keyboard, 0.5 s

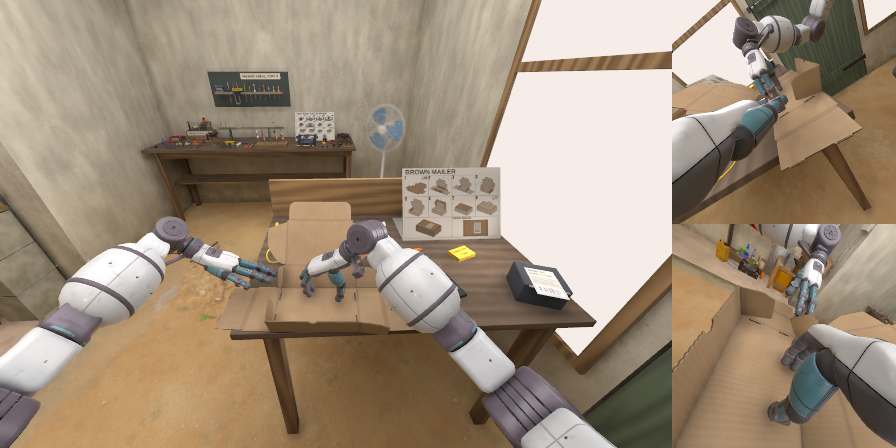R -38 571 524, 0 100 1, -96 -1 28, 71, tips 22 12 153, 30 103 154, 6 103 154. L -316 579 550, 19 98 1, -98 19 -2, 35, tips 73 -128 92, 38 -177 119, 6 -189 126. Base. Head 0 31. Camera 1413, 0 52 85, 100 0 0

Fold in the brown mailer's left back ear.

R> index -1 0 0 L> d29 r19 w7 e2 l11
